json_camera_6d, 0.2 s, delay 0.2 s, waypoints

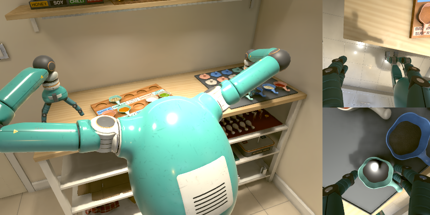R 515 -97 1341, 3 82 57, 87 26 -42, 79, tips 0 -50 146, 12 47 147, -12 45 147. L -412 43 905, 3 83 56, 90 -27 35, 126, tips 0 75 145, 12 -74 147, -12 -74 147. Base. Camera 1578, -4 -83 -56
{"right": {"position": [0.515, -0.097, 1.341], "rotation": [0.490, -0.503, 0.712, 0.871, 0.259, -0.417], "gripper": 0.079, "thumb": [0.000, -0.050, 0.146], "index": [0.012, 0.047, 0.147], "middle": [-0.012, 0.045, 0.147]}, "left": {"position": [-0.412, 0.043, 0.905], "rotation": [-0.442, -0.489, 0.752, 0.896, -0.272, 0.350], "gripper": 0.126, "thumb": [0.000, 0.075, 0.145], "index": [0.012, -0.074, 0.147], "middle": [-0.012, -0.074, 0.147]}, "base": [0.000, 0.000, 0.000]}

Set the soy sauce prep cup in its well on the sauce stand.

{"right": {"position": [0.515, -0.097, 1.341], "rotation": [0.491, -0.498, 0.715, 0.871, 0.254, -0.421], "gripper": 0.058, "thumb": [0.000, -0.042, 0.146], "index": [0.012, 0.040, 0.147], "middle": [-0.012, 0.038, 0.147]}, "left": {"position": [-0.412, 0.043, 0.905], "rotation": [-0.442, -0.484, 0.755, 0.896, -0.276, 0.348], "gripper": 0.126, "thumb": [0.000, 0.075, 0.145], "index": [0.012, -0.074, 0.147], "middle": [-0.012, -0.074, 0.147]}, "base": [0.000, 0.000, 0.000]}
